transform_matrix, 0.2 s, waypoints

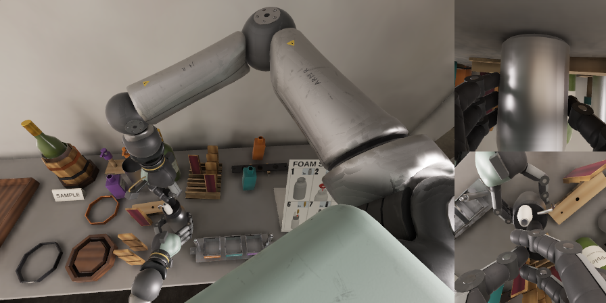R 461 -29 245, 0 -1 -100, 86 50 0, 20, tips 0 -11 143, 23 -11 141, 0 27 147, -23 -6 141. L 447 -18 67, 73 -56 -40, 61 79 -1, 67, tips 0 45 145, 23 -39 146, 0 -39 146, -23 -37 146. Base. Head -30 50. Camera 119 -39 784, 56 -32 -77, -50 -87 0
right matrix: -0.505 0.863 0.001 0.461 0.863 0.505 -0.011 -0.029 -0.010 -0.005 -1.000 0.245; gripper: 0.020; thumb: 0.000 -0.011 0.143; index: 0.023 -0.011 0.141; middle: 0.000 0.027 0.147; ring: -0.023 -0.006 0.141
left matrix: -0.321 0.609 0.725 0.447 0.236 0.793 -0.562 -0.018 -0.917 -0.009 -0.398 0.067; gripper: 0.067; thumb: 0.000 0.045 0.145; index: 0.023 -0.039 0.146; middle: 0.000 -0.039 0.146; ring: -0.023 -0.037 0.146
base: 0.000 0.000 0.000
head: -0.524 0.872

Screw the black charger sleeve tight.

right matrix: -0.391 0.920 0.004 0.462 0.920 0.391 -0.004 -0.026 -0.005 0.002 -1.000 0.244; gripper: 0.004; thumb: 0.000 0.005 0.136; middle: 0.000 0.006 0.141
left matrix: -0.310 0.609 0.730 0.447 0.249 0.793 -0.556 -0.018 -0.917 0.009 -0.398 0.065; gripper: 0.052; thumb: 0.000 0.014 0.140; index: 0.023 -0.021 0.143; middle: 0.000 -0.022 0.144; ring: -0.023 -0.022 0.144
